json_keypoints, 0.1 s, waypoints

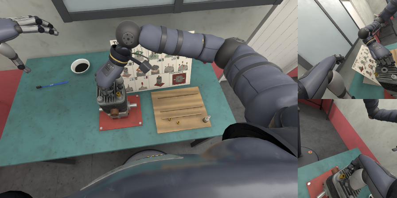R 398 35 267, 1 0 -100, -38 93 0, 8, tips 14 28 125, 16 60 124, 6 43 75, -9 40 66, -22 39 60. L 500 201 423, 21 -36 -91, -45 79 -42, 96, tips 15 23 117, 21 -116 117, 4 -117 119, -12 -118 115, -28 -114 94. Base. Head -16 63. Camera 111 -18 732, 43 -12 -89, -27 -96 0
{"right": {"points": [396.9, 35.2, 387.3, 402.9, 21.9, 267.3, 392.2, 48.2, 267.2], "thumb": [14.0, 28.0, 124.7], "index": [15.7, 59.6, 124.4], "middle": [6.2, 43.1, 74.5], "ring": [-9.5, 39.5, 65.7], "little": [-21.6, 38.9, 59.6]}, "left": {"points": [474.8, 244.7, 532.0, 473.5, 246.6, 398.7, 526.2, 155.4, 447.5], "thumb": [15.2, 23.3, 117.0], "index": [20.9, -116.2, 117.5], "middle": [4.0, -117.3, 118.6], "ring": [-12.0, -117.7, 114.6], "little": [-28.0, -114.4, 94.5]}, "base": [0.0, 0.0, 0.000], "head": [-0.277, 1.102]}

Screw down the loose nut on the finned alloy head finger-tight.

{"right": {"points": [387.0, 32.9, 387.3, 390.5, 24.0, 267.2, 383.0, 42.5, 267.3], "thumb": [14.9, 30.0, 124.2], "index": [14.7, 63.2, 125.4], "middle": [6.3, 43.0, 74.2], "ring": [-9.5, 39.6, 65.8], "little": [-21.1, 39.6, 58.8]}, "left": {"points": [475.4, 245.4, 532.3, 474.2, 247.2, 399.0, 526.1, 155.6, 447.8], "thumb": [15.7, 23.2, 116.9], "middle": [4.0, -118.2, 119.0], "little": [-28.6, -114.8, 94.5]}, "base": [0.1, 0.0, 0.000], "head": [-0.294, 1.102]}
